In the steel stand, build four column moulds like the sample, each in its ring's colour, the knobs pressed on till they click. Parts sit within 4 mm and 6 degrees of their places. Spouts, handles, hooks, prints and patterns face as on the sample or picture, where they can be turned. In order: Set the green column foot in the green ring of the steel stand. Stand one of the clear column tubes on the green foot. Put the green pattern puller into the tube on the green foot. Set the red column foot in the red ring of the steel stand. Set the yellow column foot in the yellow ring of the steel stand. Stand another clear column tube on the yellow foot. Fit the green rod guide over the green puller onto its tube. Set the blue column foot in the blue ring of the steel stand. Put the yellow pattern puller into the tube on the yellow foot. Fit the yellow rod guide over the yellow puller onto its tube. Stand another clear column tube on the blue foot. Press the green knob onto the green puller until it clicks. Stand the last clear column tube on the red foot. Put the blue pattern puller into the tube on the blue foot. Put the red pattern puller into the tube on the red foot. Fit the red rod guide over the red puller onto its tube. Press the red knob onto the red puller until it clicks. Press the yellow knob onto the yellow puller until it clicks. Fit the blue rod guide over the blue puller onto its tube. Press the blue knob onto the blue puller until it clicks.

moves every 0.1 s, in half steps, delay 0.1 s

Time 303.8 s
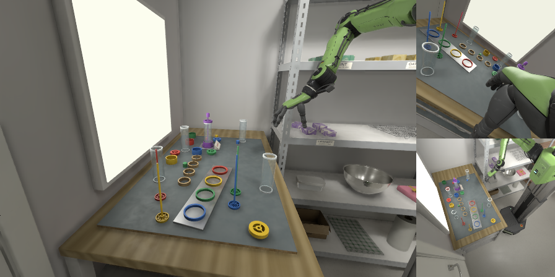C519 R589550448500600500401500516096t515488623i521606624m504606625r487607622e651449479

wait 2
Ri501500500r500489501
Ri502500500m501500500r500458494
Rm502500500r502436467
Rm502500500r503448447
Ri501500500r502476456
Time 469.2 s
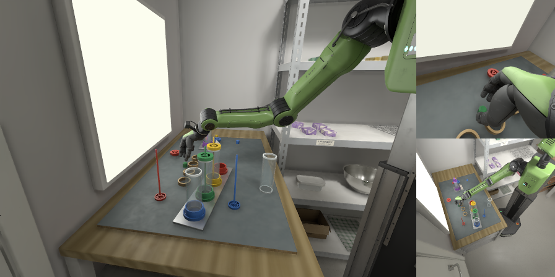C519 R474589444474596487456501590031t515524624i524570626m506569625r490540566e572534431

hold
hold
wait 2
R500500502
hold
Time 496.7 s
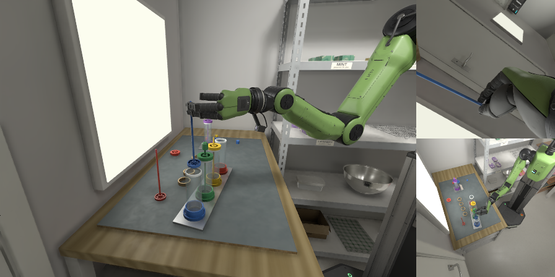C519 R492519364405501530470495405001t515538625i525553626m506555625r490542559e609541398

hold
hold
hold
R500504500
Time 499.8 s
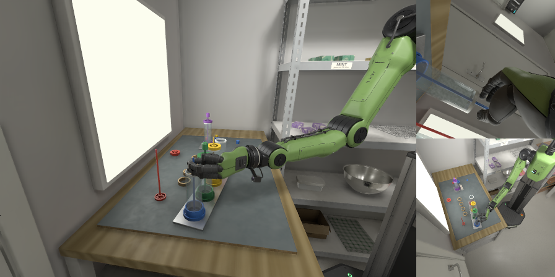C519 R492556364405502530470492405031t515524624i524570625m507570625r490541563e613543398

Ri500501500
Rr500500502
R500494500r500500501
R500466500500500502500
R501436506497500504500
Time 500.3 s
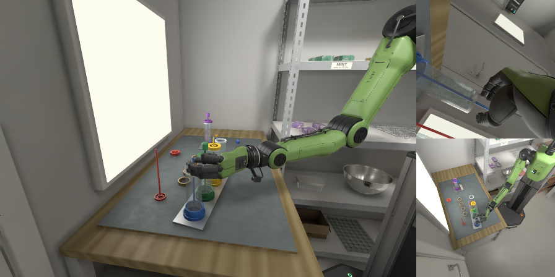C519 R492555364405502530470491405033t515522625i524571625m507571625r490540566e613543398

R512430533496502509500
R522442562494502517500
R527462575491500525500
R527480577487496532500
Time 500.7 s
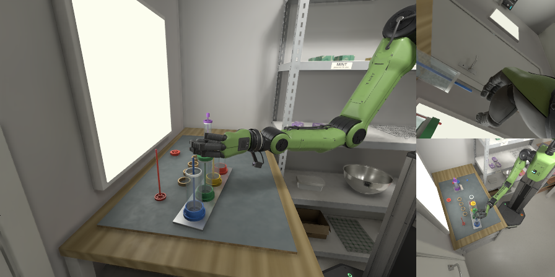C519 R495541373405494531471485406033t515523625i524571625m507571625r490540566e618546408

R528494583485492532500
R530498594487486526500
R532498601494484521500
R534500603499482514500
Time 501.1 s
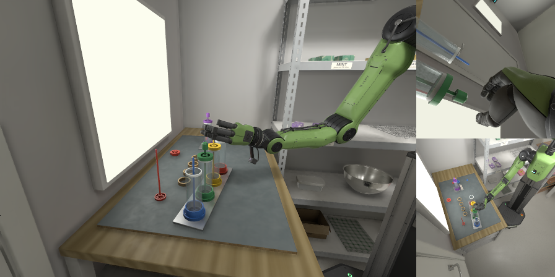C519 R502538393406477524483471406033t515523625i524571625m507571625r490540566e623545428

R534500605504480509500
R534498605509478504500
R536498603515476499500
R536498605517476495500
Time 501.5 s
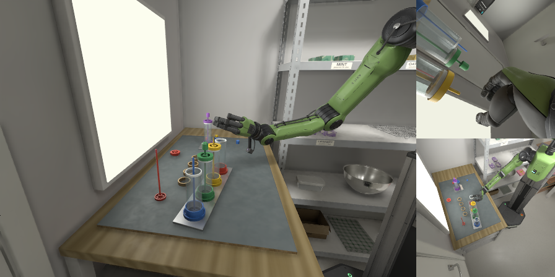C519 R510538415405471507500475403033t515523625i524571625m507571625r490540566e627536453

R534498605518476491500
R534496605521476488500
R534496605521478486500
R531494598519480486500
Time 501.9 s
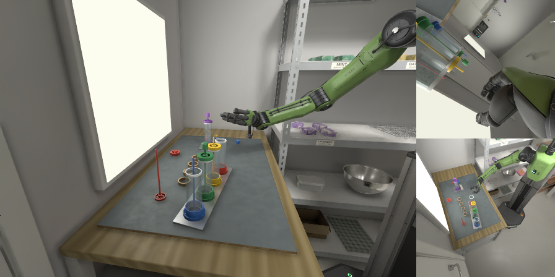C519 R518538438403479485518489402033t515523625i524571625m507571625r490540566e628518474

R520496559512488490500
R506498520
hold
hold
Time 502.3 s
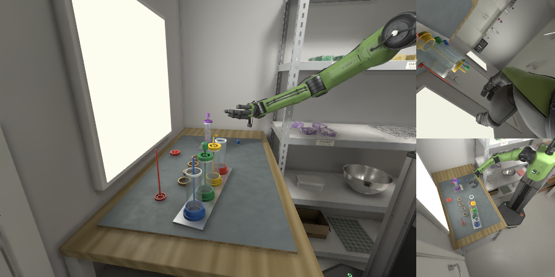C519 R522537448404487476525495403033t515523625i524571625m507571625r490540566e627511479

hold
hold
B504500499
B514500498
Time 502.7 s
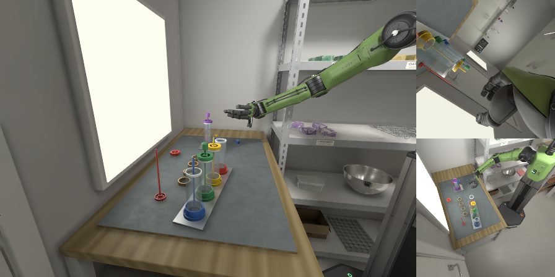C519 R522537448404486476525495403033t515523625i524571625m507571625r490540566e627512479

B528500496
R493504496 B542500496
B551500496
B557500494
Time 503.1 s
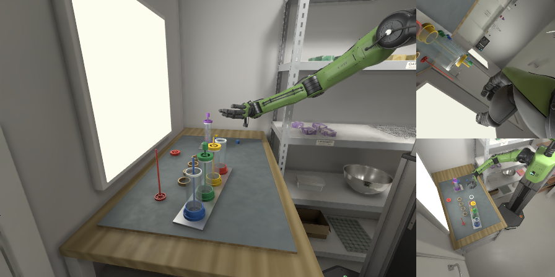C519 R511537447403486479522495403033t515523625i524571625m507571625r490540566e613512474

B557500492
B553500492
B544500493
B533500494
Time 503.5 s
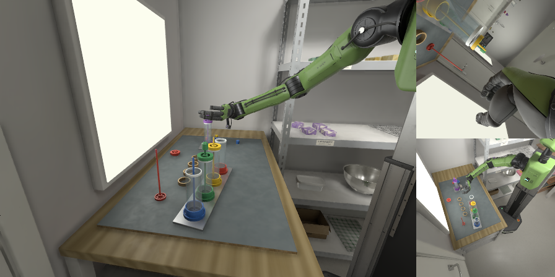C519 R489537443403487481520495402033t515523625i524571625m507571625r490540566e594512469

B518500496
B505500502
B499500511
B499500524
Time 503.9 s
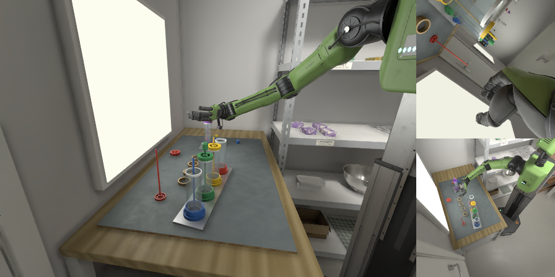C519 R482537441403487481520495402033t515523625i524571625m507571625r490540566e588512467

R498500498 B500500539
R493502494 B500500552
B500500562
R501498496 B501500567
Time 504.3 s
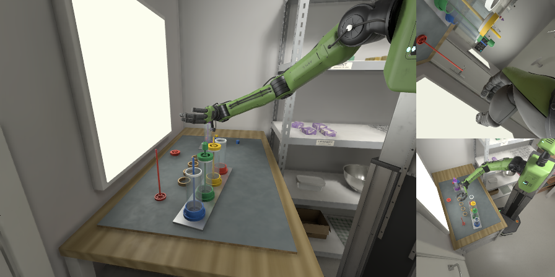C519 R473537420406487468533495406033t515523625i524571625m507571625r490540566e573512458

B501500571
B500500570
B500500567
B500500560
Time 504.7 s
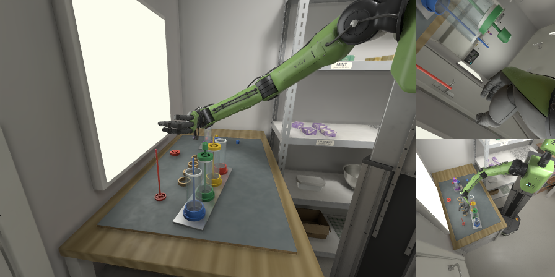C519 R465537383415486449552495415033t515523625i524571625m507571625r490540566e554512442

B500500550
B500500537
R502500502 B501500523
B501500510
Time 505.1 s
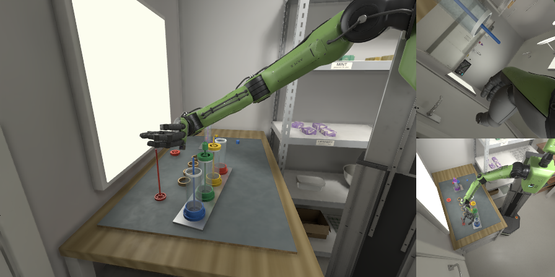C519 R464537358423486438563495423033t515523625i524571625m507571625r490540566e545512431

R499500504
hold
hold
hold
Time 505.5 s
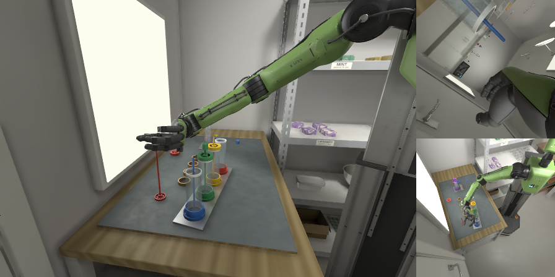C519 R464537357424486437564495424033t515523625i524571625m507571625r490540566e545512431

hold
R495504536504496499500
R491506572509494498500
R493510586511496496500
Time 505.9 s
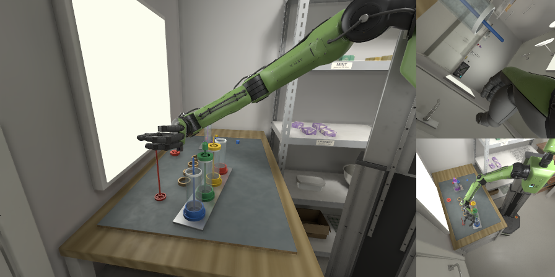C519 R463538363425488435565496425033t515523625i524571625m507571625r490540566e544509432

R493514584509498494500
R492522580509504494500
R493530572509510494500
R496540550506514493500
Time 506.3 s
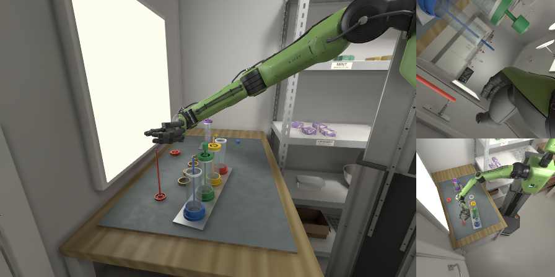C519 R461542381424497435565499424033t515523625i524571625m507571625r490540566e544505434

R498546528503516495500
R500532510502510498500
hold
hold
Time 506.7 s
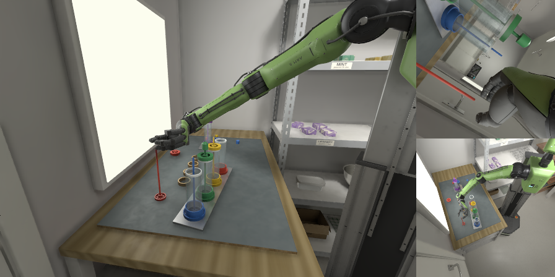C519 R461550387419500442558499419033t515523625i524571625m507571625r490540566e545508434

R500500500
R500502500t500505500i500495500m500496500
R502510500500502500500t500506500m500495500
R502518500502506502500t500506500i500494500m500495500
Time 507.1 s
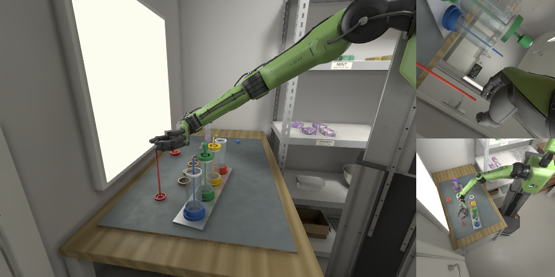C519 R461551387418501442558499418026t515526625i524567626m507568625r490540566e546509434

R502528500502510502500t500505500i500494500m500495500
R502534498500512500500t500505500i500494500m500495500
R502532498500510500500t500505500i500494500m500495500
R500524498500508500500t500505500i500494500m500495500
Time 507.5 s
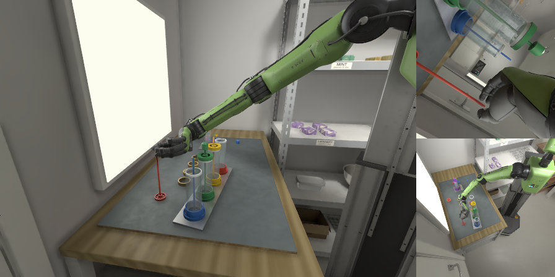C519 R461557387414500449551500414014t515532625i524560626m507562625r490540566e548513432

R500514498t500505500i500494500m500495500
R500506498500502500500t500505500i499494500m500495500
Rt500506500i499494500m500494500
Rt500502500i500498500m500494500
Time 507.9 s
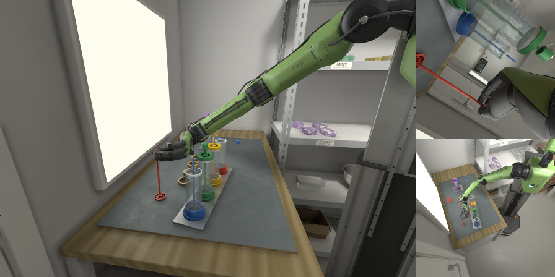C519 R461559387413500451549500413003t515537625i524555626m507556626r490540566e549515432

Rt500503499i500497499m500497500
Rt501508497i499495498m500499498r500500499
Rt501510497r500500497
Rm499499498
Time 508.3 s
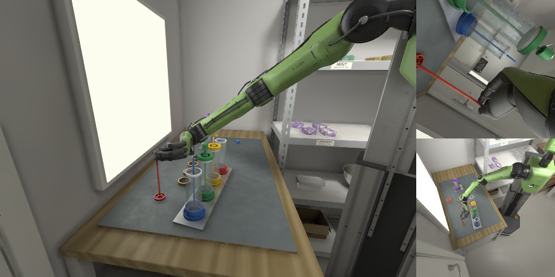C519 R461559387413500451549500413002t515537625i524554626m507555625r490540565e549515432

Rt501508498i499495498m499498499r500500497
Rt501507498r500500497
hold
hold
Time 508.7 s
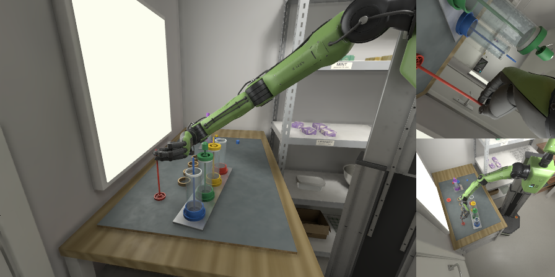C519 R461559387413500451549500413002t515538625i524554626m506555625r490540561e549515432

R497468495500490500500r500501498
R490438488500482500500
R481426465502484502500
R473428443502490502500
